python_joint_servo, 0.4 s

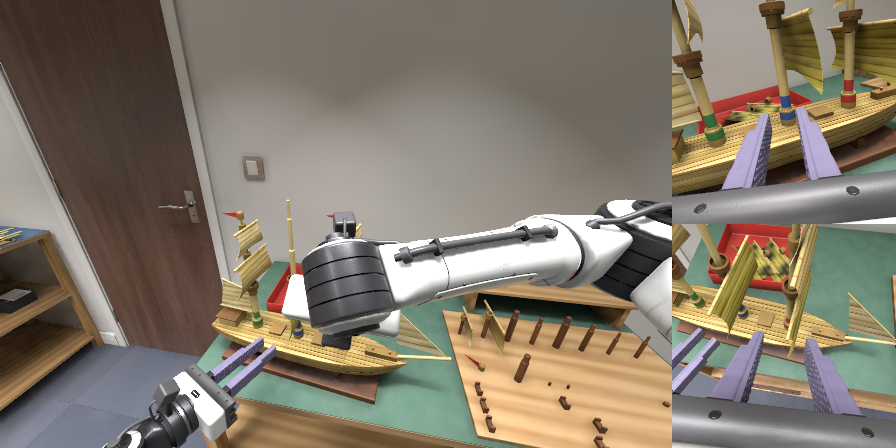R joints 100 23 -89 120 61 -100 -68, 487 -69 305, 65 -9 -76, -27 -96 -12, 47. L joints 20 38 -44 94 -38 6 79, 587 83 142, 74 -67 -9, -67 -74 0, 30. Torso joints 389. Base. Camera 162 -14 623, 91 -14 -40, -15 -99 0
right.servo_j([1.752, 0.406, -1.546, 2.100, 1.067, -1.744, -1.187])
right.gripper.move(0.047)
left.servo_j([0.353, 0.666, -0.771, 1.637, -0.666, 0.110, 1.379])
left.gripper.move(0.030)
torso.move(0.389)
base.move(0.000, 0.000, 0.000)

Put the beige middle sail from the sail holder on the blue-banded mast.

right.servo_j([1.723, 0.740, -1.587, 2.293, 0.976, -1.671, -1.312])
left.servo_j([0.352, 0.665, -0.771, 1.637, -0.666, 0.110, 1.378])
